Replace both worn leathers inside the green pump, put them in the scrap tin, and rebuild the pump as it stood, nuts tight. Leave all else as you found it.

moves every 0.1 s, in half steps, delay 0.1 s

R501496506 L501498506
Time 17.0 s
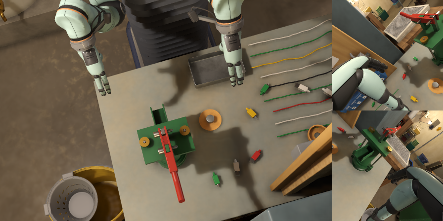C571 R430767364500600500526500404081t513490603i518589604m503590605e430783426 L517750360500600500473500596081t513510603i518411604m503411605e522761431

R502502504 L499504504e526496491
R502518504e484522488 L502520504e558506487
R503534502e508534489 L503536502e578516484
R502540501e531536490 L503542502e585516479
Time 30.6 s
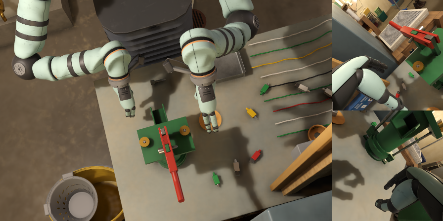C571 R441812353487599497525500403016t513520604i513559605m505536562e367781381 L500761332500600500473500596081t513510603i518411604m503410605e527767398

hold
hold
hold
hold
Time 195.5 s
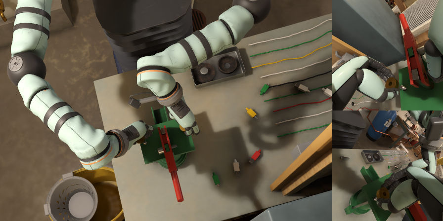C571 R459767317500600501579500562020t512522604i520555605m504555605e394731354 L486767325500600500429500571020t512478604i520447606m506445605e528724388

Lt503485496i499510497m499506498
hold
hold
hold
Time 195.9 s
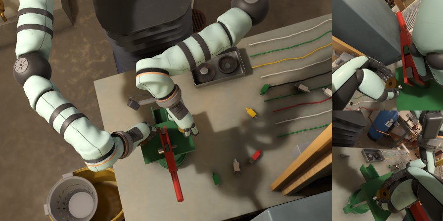C571 R459767317500600500579500562020t512522604i520555605m504555605e394732354 L486767325500600499429501571020t513479604i521447606m505445605e528724388

hold
R502498504 L505498503
hold
hold
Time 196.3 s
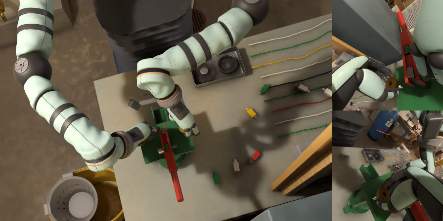C571 R459767317500600500579500562020t512522604i520555605m504555605e394732354 L486767325500600499429501571020t513479604i521447606m505445605e529724388

L499496504500498500500
hold
R500498503
R500506503 L500498503497500505500
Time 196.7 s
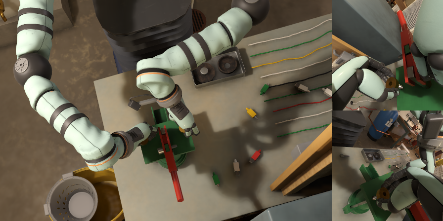C571 R459767317500600500579500562020t512522604i520555605m504555605e395732354 L486767325500600499429501570020t513479604i521447606m505445605e529724388

R500514503500500503500 L502502501493500507500
R499518504 L502508501
R499516504 L500514503
R499508502 L499518504
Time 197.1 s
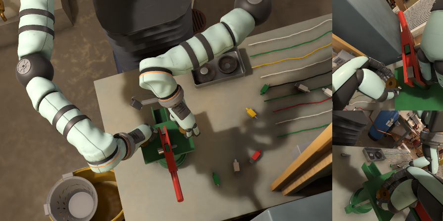C571 R459772317499600500579501562020t512522604i520555605m504555605e395734355 L486769324497600496429501570020t513479604i521447606m505445605e530726389

L499516504
L500508503
hold
Lt501483495i497512496
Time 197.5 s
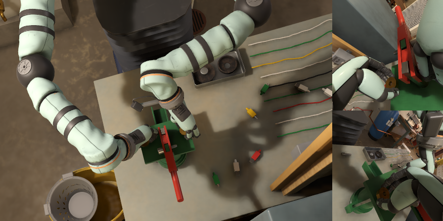C571 R459772317499600500579501562020t512522604i520555605m504555605e395734355 L486772324497600496429501570020t513479604i521447606m505445605e530728389

Lt501481494i497513496m500508497
R499498504500508500500t503523492i498486495m500488494 L500498503500508500500t502474490i497516494m500511495
R500498503500546500500t505537482i497478491m500481490 L499498504504546498500t505461480i496524490m500518491
R500498503500586500500t507544474i496474488m500477487 L498500503507588493500t507454471i495528486m499522488
R499498504498606499500t508544473i494475488 L499498504505606493500t507454471
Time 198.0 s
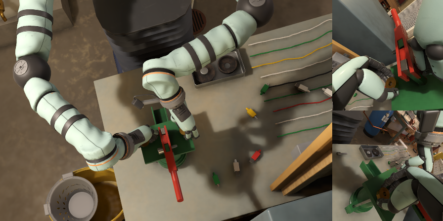C571 R459772317499600501595501532017t509523604i525551605m506554604e385735355 L486772324499600500456500590019t512478604i521447606m507445605e536731391

R499498504498610499500t511546471i491476488m498475486 L499498504501610498500
R499498502498610499500 L500500503499610502500t509455471
R499498502500610500500i494474487 L502500504499612502500m498523487
R499498502500610500500 L503500502502610501500
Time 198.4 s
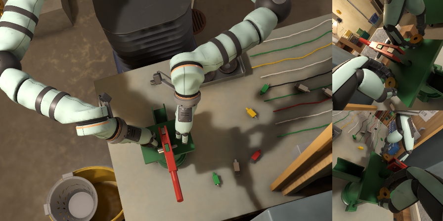C571 R459772317499600500592501461018t509524604i521553605m504554605e372728358 L486772325500600500527500596018t509477604i521448606m506445605e547739397

R499498504498610499500 L503500502502610501500
R499498504498610499500t512545471i493473486 L502498501499610502500
R500500503500610500500t510536482i494479491m499480490 L502498501499610502500t507463481i495522490m501518491
R500500503499610502500t503514496i497493498m500493497 L502498501500610500500t501486496i498508498m501506498
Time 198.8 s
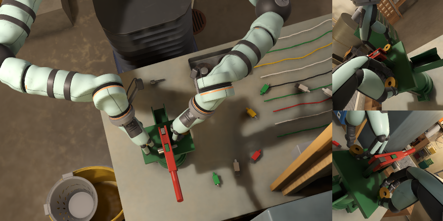C571 R459772317500600501524501403017t509524604i523552605m506555605e380720356 L486772325500600500593500536018t512477604i521447606m504446604e541742394

R499498504499596502500t500499500i499501500m499500500 L500498500500596500500t499500500i500499500m500499500
R501498506499518502500t501499500i499502500m495500500 L500498503500518500500t499501500m499499500
R502496504499436502500t501498500i499502500m498501500e452522503 L500498503501436498500t498501500i500499500m499498500
R499496504500398500500t501498500i500502500m499501500 L499496502500398497500t499502499i499499499m499498499
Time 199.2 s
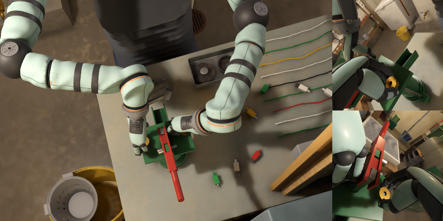C571 R459772317500600501499501400022t509522604i523555606m505557605e384718356 L486772325500600501599500511022t512479604i522445606m504444605e537741392

R499496504500390500500t501495500i499505500m500505500 L498496503498390499500t500505499i499494499m499494500
R499496502498388499500t502494500i499507499m500507499 L499496504499388502500t501506500i499492499m500491500
R499496502500388497500t503496500i497506499m501507499 L499496504498390503500i499493500m501494501
R499496502500390497500i498503500m501502500 L499496504499392502500t501501501i499498500m502499501
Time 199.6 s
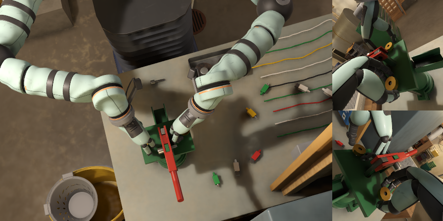C571 R459772318499600501579501439034t511516604i522562605m505564605e372726358 L486772325501600501551499586035t512484604i521437605m504436605e548738398

R500496500500390497500t502500500m501498500 L499496502500390500500m501502500
R503496500501390498500i500499500 L500496500500390500500t501498500
R502496501501390498500t501503501i500498500m500498500 L499496502498390499500t501497500i500503500m500503500
R502496504501388498500t500504501i500495500m500495500 L500496503498390499500t501495500i500505500m500505500
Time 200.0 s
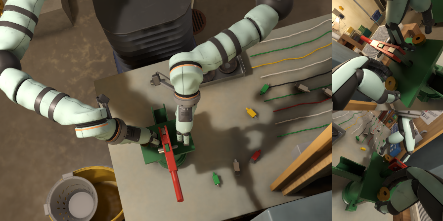C571 R459772317499600500600501506033t512516604i520562605m506562605e380734356 L486772325499600501481499598034t512484604i520438605m505438605e540730392

R504496505501404498500m500496500 L500494503498404499500i500506500
R504496505500482500500t500505500i500495500m500496500 L502494504501482498500t500496500m500504500
R504496505499564502500t501512497i499495499m500495499 L501496506501566498500t500496499i499503499m500502499
R501496506499602502500t502525492i498488497m499489496 L500498507501602498500t501483495i499507497m500507497
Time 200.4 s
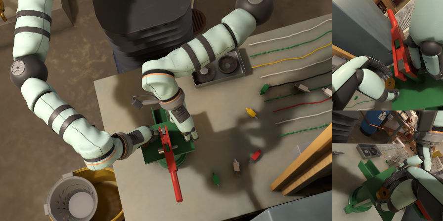C571 R459772317500600500595500532024t512521605i520557605m506557605e384735355 L486772324499600500456499590024t513480605i520444605m505443605e536728391

R499496504499610502500t503527490i498487496m499487495e425472513 L501498506500610500500t502473490i498512496m500512495
R502496504500612500500t504523492i498489497m499489496 L502498504500612500500t502473489i498514495m500513494
R502496504501612498500t504519493i499490497m500490496 L505496503499612502500t502473489i498514496m500515494
R502496504500610497500t504515496i499493498m500493498 L504496501500610503500t501475490
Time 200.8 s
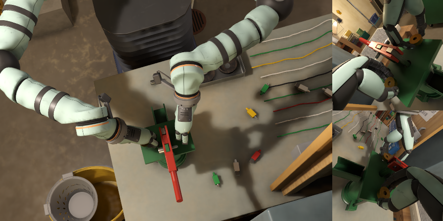C571 R459772317498600501592502461020t511524604i520556605m505556605e372726358 L486772325501600501527499596019t514476603i520445604m505443604e548737397

R502496504498610499500t503511497i499495498m500495498 L503496500500610503500t500478491i499512496m499513495
R502496504500610500500t503508498i499496499m500496499 L503496500500612503500t499482494i499509498m499509497
R502496504499610502500t502505499i499497499m500497499 L503496500500612503500t498488497i499505499m500505499
R502496501497612500500t500502500i500498500m500498500 L502496501499612502500t499496499i499502499m501502499
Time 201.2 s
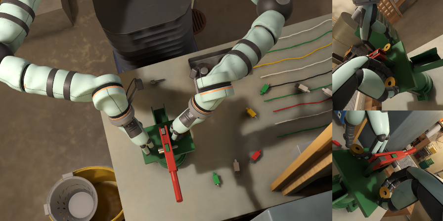C571 R459772317500600502534502406021t512523604i520557605m505557605e381718356 L486772325501600501589499545019t516477604i521445605m504444604e541741394

R502496501497596500500t499499500i500499500m500499500 L499496502499596502500t499500500i499500500m501500500
R500496503497518500500t500499500i500501500m500501500 L497496500499518502500t499501500i499500500m500499500
R500496503499436502500t501499500i500502500m500502500 L497496500500436500500t499502500i500499500m500499500
R499496504500400500500t500498500i500503500m500503500 L500496503500400500500t499502500i500499500m500497500
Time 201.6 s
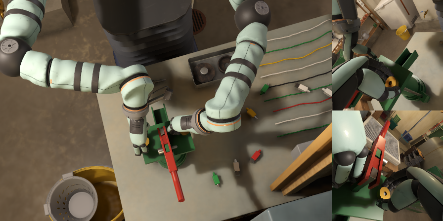C571 R459772317500600501499501400024t512521604i521558605m505558605e384717356 L486772324501600500599499512023t516479604i520443605m506443605e538740392

R499496504498392499500t500496500i500504500m500504500 L499496504499392502500t500503499i500498499m500496499
R499496502500390497500t500497500 L498498503499390502500t500503500i500498499m500496499
R500496500500390497500i500501500 L498496503499392502500t500502500m500499500
R498496499500390497500t500499500m500500499 L500496503499390502500t499502500i500498500e496472495
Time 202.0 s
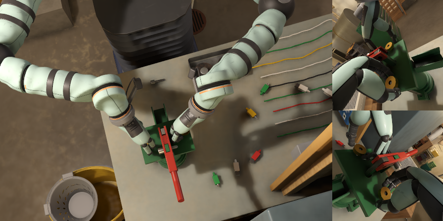C571 R459772318498600501579502439031t512518604i521562605m505562605e372725358 L486772325501600501551499586030t515482604i520440604m505439604e548736398

R498496499500390497500t501499500m500499500 L499496502499390502500t498501501m500500501
R502496501501390498500i499500500 L499496502499390502500i500499501
R502496501501390498500t501503500i499497500m500498500 L499496502500390500500t498498501i500501501m500502501
R503496502501390498500t500505500i499495500m500495500 L500496503500390497500t499495500i500504500m500505500
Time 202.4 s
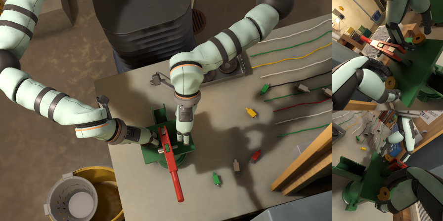C571 R459772317499600500599501517031t513518604i520561605m505561605e380733356 L486772325499600501471499596031t513483605i520439605m505439605e540729393

R504496505501396498500t500502500i500498500m501498500 L500496503500398497500t499497500i500503500m500502500
R504496505500436500500t501512497i500495499m500495498 L500494503498436499500t501486497i499506499m500506498
R503496507499478502500t503524491i499489496m500489495 L501494506501476498500t502475491i498511497m499511496
Rt503531487i498485495m499486494 L501494506501496498500t503471489i498513496m499513495
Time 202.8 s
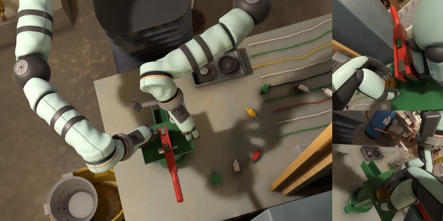C571 R459772317501600500579499561023t513522604i520557605m505557605e394734355 L486772324499600500429500571023t513478605i520444605m506443605e528723388

Lt502475491i499510497m499512496
Rt503531486i498485495m499485494 Lt502478492m500511496
R502494504500508500500t503528488i499486496m500487495 L502496504500508500500t501483494i499507498m500508497
R502496504499546502500t502525490i499489497m500489496 L502496504502546501500t501487496i499505499m500506498
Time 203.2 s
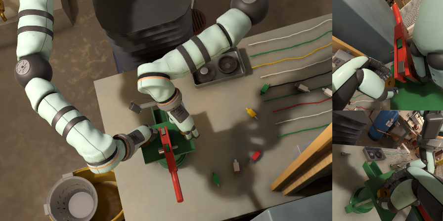C571 R459772317500600500579500561020t513524604i520556604m504556604e393734355 L486772325500600500430500571020t513477604i520445605m505444605e529724388

R502496504500588503500t501520493i499491498m501491497 L502496504502586501500t500491498i499503500m500504499
R501496506500606500500t501514496i498494499m501495499 L502496504499606502500t500493498i500502500m501503499
R502496504498610499500t501511497i498496499m501496499 L502498504499610502500t499494499
R502496504500610500500t502508498i499497499m500497499 L503498502499612502500t498495499i500501499m500502499
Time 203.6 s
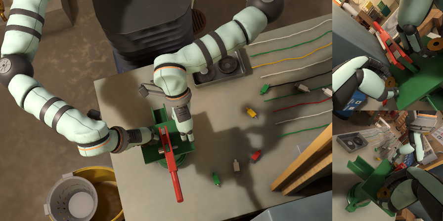C571 R459772317499600500600501501021t512523604i520556605m505557605e375732357 L486772325500600501486499599022t514477604i520444605m505443605e544732395

R502496504501610498500t502506499i499498500m500498500 L503498502499612502500t498497499m500502499
R502498504498610499500t502505499i500499500 L502498501499610502500
R502498504498610499500t503507498i499497499m500497499 L502498501500610503500t499494499i500503500m500503499
R500498503500610500500t503508498m500495498 L502496501500610503500t499489497i499505499m500505498
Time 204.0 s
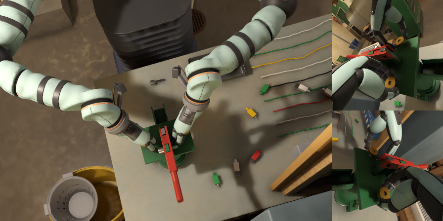C571 R459772318500600501561501420022t512523604i520557605m505558605e374722358 L486772325501600501571499570023t513478604i520443605m505443605e547739397

R500498503499610502500t502506499i499497499m500496499 L502496501500610503500
R500496500499610502500t500501500i500499500m500499500 L499496502499610502500t499497499i500501499m500502499
R499496502499596502500t499499500i500500501m500501500 L498496503499596502500t499502500i500499500m500499500
R500496503498518503500t499498500i500501500m500502500 L496496502500520500500t499503500i500499500m500498500
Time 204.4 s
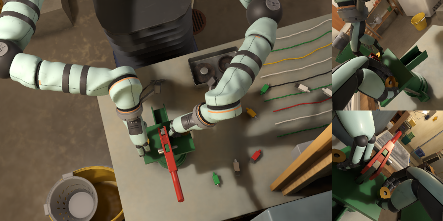C571 R459772317501600501494501400023t512522604i520557605m505558605e389714356 L487772325500600500600500507022t514477604i520443605m505442605e532739390

R500496503499436502500t500498500i500502500m500502500 L496496502501436498500t499503500i500498500m500498500
R498496503498400499500t500497500i500503500m500503500 L498496503500398500500t500503500i500498500m500497500
R496494502498390499500t500497500i500504500m500503500 L497496505499392502500i500498500m500497500
R497496500498388499500m500502500 L498498503499390502500t500502500i500499500m500497500
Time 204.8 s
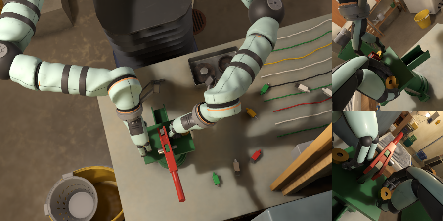C571 R459772318499600501548501412029t511519604i520560605m505561605e376721357 L486772325501600500581499559029t513481604i520440605m505440605e546739396

R497498500500390497500t501498500 L500498503500392500500t500502500m500499500
R498496499501390498500 L500498503500390500500
R500496497501390498500 L499496502499390502500i500499500
R500496500500390497500 L499494502499390502500
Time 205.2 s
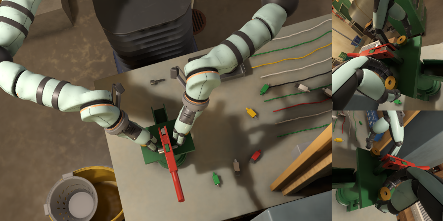C571 R459772317498600501597502476032t512518604i520562605m505562605e373730357 L486773325500600501512499599031t513483604i520439605m506439605e546731396

R500496503500390497500t501502500i500497500m500497500 L502496501500390500500t499497500i500502500m500502500
R502496504501390498500t501504500i500495500m500495500 L502496501500390497500t499495500i500504500m500504500
R504496505501404498500m500495500 L500494503500404497500
R504496505500480500500t500501500i500499500m500499500e531514497 L499494504500480497500t500499500i499500500m500500501
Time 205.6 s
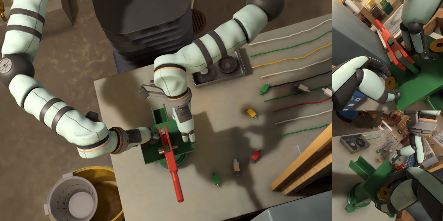C571 R459772317501600500589499545027t513520604i520559605m505559605e390734355 L486773324499600500444499583027t512480604i520441605m506441605e532723389

R502498504499564504500t501510498i499496499m500495498 L499496504501564498500t501488497i499504499m500504499
R501496506499604504500t502524492i499489497m500489495 L501496506501602498500t503474491i498512497m499511496
R501494506500610500500t504535484i498482494m499483492 L504496505500610500500t505462481i498519493m499519491
R502496504498610499500t505532485 L505496503500612500500t503466484i498517494m499518492
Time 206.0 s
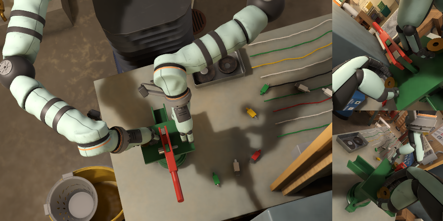C571 R459773317498600500600502501021t512523604i520557605m505557605e375734357 L486773325500600501485499599020t514476604i519444605m505442605e544731395

R502496504500610500500t505530486 L504496501499612502500t501470486i498515495m500517493
R502494504500610500500t504525490i497486496m500487495 L506496499500610503500t499475490i499512497m500514495
R503496502498610499500t503519493i498489497m501490497 L506496499500610503500t498480493i499508498m500510497
R503496502498610499500t503514496i498492498m501492498 L504496498499610502500t497486495i499506498m500507497
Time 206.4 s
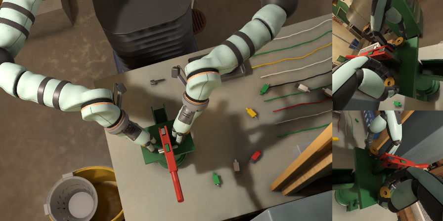C571 R459773318499600501569502427019t512524604i520556605m504556605e374725357 L486772325501600501563499578019t516475604i520445605m505443605e548738397

R502496501500610500500t502509498i499495499m501495499 L501496498499612502500t497491497i499504499m500505498
R502496501499610502500t501503499i499498499m500498499 L501498498500612503500t499496499i500502499m500502499
R502496501498596503500t500500499i500500499m499500500 L500496500500596503500t500499500i500501500m500499500
R500496503498520503500t500499500i500501500m499501500 L497496500499520502500t499501500i500499500m500499500
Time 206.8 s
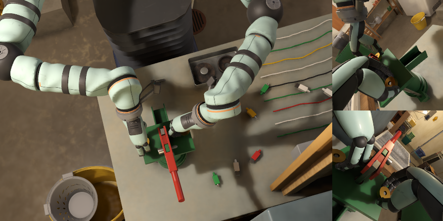C571 R459772317501600501495501400022t512523604i520557605m505557605e389717355 L487772325500600500600500507021t517477604i520444605m505443605e532738390

R500496503499438502500t500499500i500502500m499502500 L497496500500438500500t499501500m500498500
R498496503500398500500t500499500i500503500m500502499 L498496503500398500500t498502500i500498500m500497500
R496496502500390500500t500497500i500503500m500504499 L498496503500390500500t498505500i500496500m500494500
R497496500498388499500i500502500 L498496503499390502500t498506500i499495500
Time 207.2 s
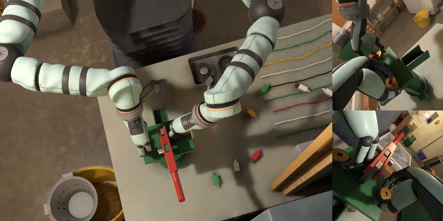C571 R459773318499600501538501407026t512521604i520560605m504560605e376724357 L486772325501600501587499550026t516479604i521442605m505440605e546738396

R498496499500388497500m500502500 L500498503499390502500t497504500m500497500
R498496499501390498500t500497500m501500500 L500498503499390502500i500499500m500501500
R500498500501390498500 L499496502499390502500t498500500
R500498500501390498500t501498501m501499501 L499494502499390502500i500501500
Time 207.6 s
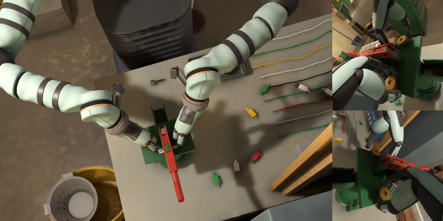C571 R459772317498600500597502476031t512518604i520561605m504562605e373732357 L486773325500600501512499599034t513484604i520438605m505438605e547730396

R502496501501390498500t501502501i500498501m501499501 L500494500498390499500t500497500i500502500m500502500
R502496504501390498500t501504501i500496501m501496501 L500496500500390497500t500495500i500505500m500505500
R504496505501396498500t500505500i500495500m501496500 L500496503501396498500e408458467
R504496505500436500500t500506499i499496499m500496499 L502494504500436497500t500496500i500504500m500504500
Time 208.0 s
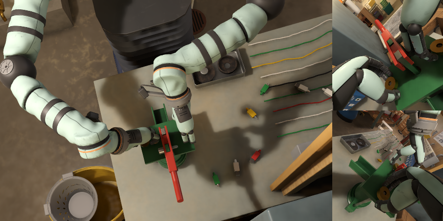C571 R459772317500600500584499554026t513520605i520558606m506559606e391735355 L486773324499600500436499577026t513480604i520442605m505442605e531721389

R503496507499478502500t501518495i499491497m499491497 L502492504500478497500t501489498i499505499m500505499
R501496506499496502500t502519494i498491497m499491496 Lt502475492i498511497m499510496
Rt502520494m500491497 Lt503468486i498515495m499514493
Ri499492498m500492497 Lt502473489i499512496m499512494
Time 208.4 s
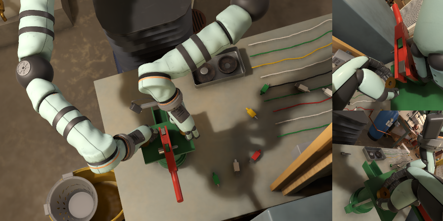C571 R459773317500600500578500562021t513523604i520556605m505556605e395735355 L486772325500600500429500571021t513477604i520444605m505444605e528719388

Rt501518494 Lt502474490i499513496m500513495
Rt501516495i499493498m500493497 Lt501479493i499510497m500510497
R501494506t501513496i499494499m500494498 Lt500484495i499507498m501508498
Rt500511497i499496499m500496499 Lt500488497i499505499m500506499
Rt500509497 Lt500491498i499503500m500504499
Rt500508498i500497499m501497499 Lt499493499i499502500m500503499
Rt500507498i500498499 Lt499495499m500502499
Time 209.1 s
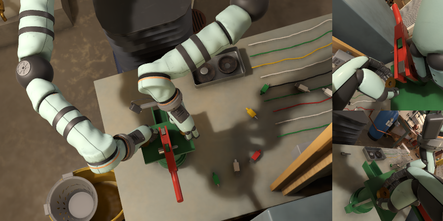C571 R459772317500600500579500562022t513522604i520556605m505556605e394735355 L486772324500600500429500571022t513479605i520444605m505444605e528719388

Rt500508498i500497499 Lt499496499i500501499
R501494506500524500500t500510497i499496499m500496498 L501498506500524500500t499497499m500501499
R501494506499568502500t500513497i499495499m500495498 L501498506502568501500
R501494506499600502500t501514496i499495499m499494498 L499498504502598501500i500501500
R499494504500610500500t502515496i499494499m499493498 L502498504499610502500t500493499i499503500m500504499
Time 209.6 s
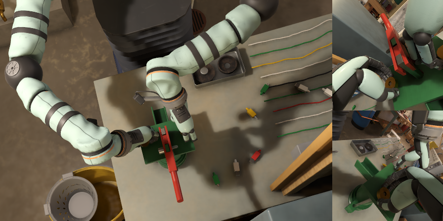C571 R459772317498600500598502522021t511523604i520556605m506557605e382736356 L486773325500600501465499594023t513479604i520444605m505443605e538724392

R500496503501610498500t503515496 L502498504499612502500t500488497i499505499m500506498
R502496504500610497500t503513496 L503498502499610502500t500484495i499508498m500508497
R502496504498610499500t503511497i499495499m500494498 L503498502499610502500t499487496i499507498
R500496503500610500500t503509498i499496499m500495498 L503496502499610502500t499489497i499505499m500506498
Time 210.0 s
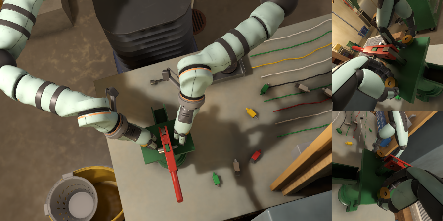C571 R459773318499600501576501435021t511523604i520556605m505557605e372728358 L486773325501600501555499583021t514477604i520445605m505443605e549733397

R500496503500610500500t503507499i499497499m501496499 L503496500500610503500t499491498i499504499m500505499
R500496503499610502500t503506499 L503496500500610503500t498492498
R500496503499610502500t501503499i500498499m500498499e581454489 L502498501500610503500t498495499i500502499m500502499
R500496503499610502500t499500500i500499500m499499500 L500498500500612503500t499500500i500501500m500500499
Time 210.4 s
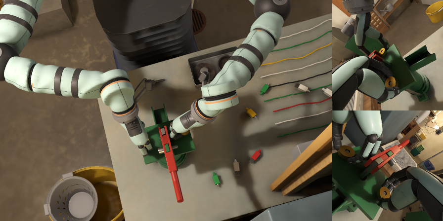C571 R459772318501600502513502401022t512523604i520557605m506558605e382719356 L486772325501600501597499526022t515478604i520444605m505444605e540738393

R500496503496562502500t499499500i500500501m499500500 L499498502499562502500t499501500i500500499m500499500
R499496502496474502500t499498500i500501500m500501500 L497498505500472500500t500502500i499500500m500498500
R499494504499412502500t500498500i500502500m500502500 L498496506500412497500t500502500i500499500m500497500
R498494503500392500500t500497500i500503500m500503500 L499496504498392499500t500503500i500498500m500496500
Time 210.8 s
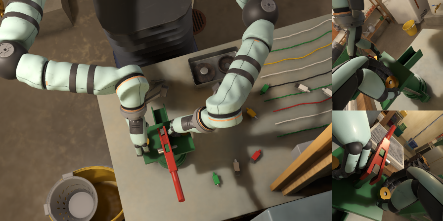C571 R459772318499600501528501404027t511521604i520559606m505560606e382719356 L487773325501600500592499540026t514480604i520442605m505441605e541738394

R496496502500390500500i500503500m500503500 L498496503499390502500i500498500m500496500
R497498500500390497500 L498496503499390502500
R498498499500390497500 L499498502499390502500i500498500m500499500
R500496497500390497500t501499500m500499500 L499496502499392502500t499501500
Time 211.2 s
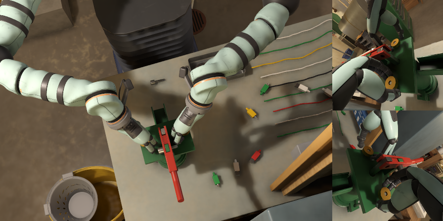C571 R459772318499600500585501447031t511519604i520561606m505563606e372727358 L486773325501600500541499591030t514482604i520440605m505438605e549731398

R500496497501390498500t501499500 L499496502499392502500i500499500
R500498500501388498500t501498500 L499496502500390500500t499501500
R500498503501388498500t501504501i500495500m501494500 L500496503501388498500t499495500i500505500m500504500
R502498504501390498500t502512498i499493499m500494498 L500496503501390498500
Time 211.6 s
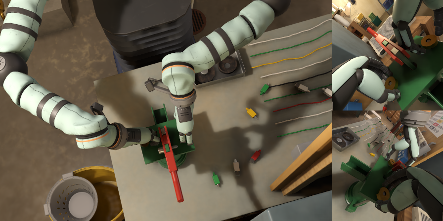C571 R459772317500600500593500537028t512519605i520560606m505559606e383734356 L486773324499600501452499587028t513481605i520441605m505440605e537722392

R504496505t503529490i498485496m500487495 L499494504500440497500m500504500
R504496505499528502500t506541477i497478491m499480489 L499494504500528497500t501496499i499501500m500501500
R501496506499590502500t504535482i498482493m500483492 L501496506500588500500t502485495i499505498m500505498
R501494506499608502500t502528488i498485495m500487495 L503496507500608500500t502479493i498508497m500508497
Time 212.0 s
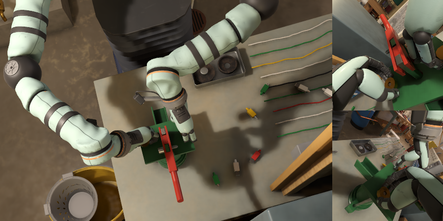C571 R458773317499600500599501512019t513525604i521556605m505556604e381735356 L485773325500600501475499597021t514477604i520444605m505442605e538723392

R504494505500610500500t501521492i498489497m501491497 L505496503500610500500t501479492i499509497m499510496e563540532
R502496504500610500500t502514496i498493499m500493499 L506496502500610500500t500478492i499511497m499511496
R502496504500610500500t502510497i499496499m500495499 L504496501499612502500t499477491m499511495
R502496504498610499500t503507498i499497499m500496499 L506496499500612503500t498477491i498512497m500513495
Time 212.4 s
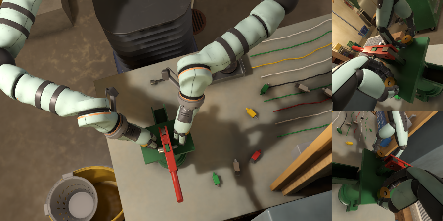C571 R459772318499600501582501443021t511524604i520556605m505558605e372726358 L486773325501600501546499589018t516475604i520446604m504443604e549731398

R500498503498610499500t503504499i499497499m500497499 L506496499500610503500t497479492i498509497m500511496
R502496501500610500500t503502500i499498500m500497499 L504496498499610502500t496483495i498507498m501508498
R502496501499612502500t501501500i500498500m500498500e581456489 L502496497499612502500t498491498i499504499m500504499
R502498501498612503500t499500500i500499500m500499500 L501496498500612503500t500499500i500501500m500500499
